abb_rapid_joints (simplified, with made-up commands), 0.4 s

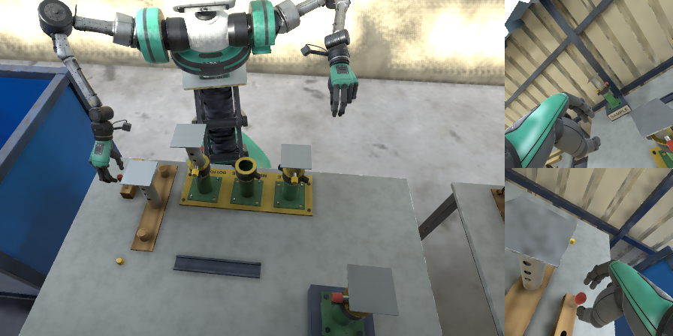R joints -6 119 -15 123 48 -32 98, 465 -384 144, 5 13 -99, 91 -41 -1, 40, tips 15 19 125, 24 74 125, 6 74 126, -10 40 66, -22 39 59. L joints 59 115 -41 128 79 -27 34, 493 376 393, 48 -4 -88, -87 8 -48, 34, tips 15 -22 125, 24 -72 126, 6 -71 126, -10 -40 66, -22 -39 60. Torso joints 209. Base. Camera 1170 45 1074, -58 6 -81, 12 99 -1
T_ROB_R: MoveAbsJ [-5.6,118.6,-14.9,123.3,47.5,-31.7,97.6], v10, fine, tool0;
T_ROB_R: g_MoveTo 40.0;
T_ROB_R: Set_thumb [15.0,19.4,124.7];
T_ROB_R: Set_index [23.7,74.5,125.3];
T_ROB_R: Set_middle [5.9,74.3,125.6];
T_ROB_R: Set_ring [-9.6,40.2,65.6];
T_ROB_R: Set_little [-21.6,39.5,59.3];
T_ROB_L: MoveAbsJ [58.9,115.1,-40.6,128.2,78.6,-27.2,34.1], v10, fine, tool0;
T_ROB_L: g_MoveTo 34.3;
T_ROB_L: Set_thumb [14.8,-22.1,124.8];
T_ROB_L: Set_index [24.2,-71.8,125.9];
T_ROB_L: Set_middle [6.1,-71.1,125.6];
T_ROB_L: Set_ring [-10.1,-40.1,66.0];
T_ROB_L: Set_little [-21.6,-38.6,59.7];
Set_torso [209.3];
Set_base [0.0,0.0,0.0];

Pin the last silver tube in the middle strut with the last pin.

T_ROB_R: MoveAbsJ [-10.5,113.8,-12.2,122.0,41.7,-33.6,99.2], v80, fine, tool0;
T_ROB_R: g_MoveTo 40.1;
T_ROB_R: Set_thumb [15.1,19.2,124.7];
T_ROB_R: Set_middle [5.9,74.4,125.6];
T_ROB_R: Set_ring [-9.7,39.6,64.8];
T_ROB_R: Set_little [-21.0,39.7,58.4];
T_ROB_L: g_MoveTo 34.1;
T_ROB_L: Set_thumb [14.7,-22.1,124.8];
T_ROB_L: Set_middle [6.1,-70.7,125.6];
T_ROB_L: Set_ring [-10.2,-40.1,66.0];
T_ROB_L: Set_little [-21.4,-38.5,59.7];
Set_base [-0.1,-0.3,0.0];
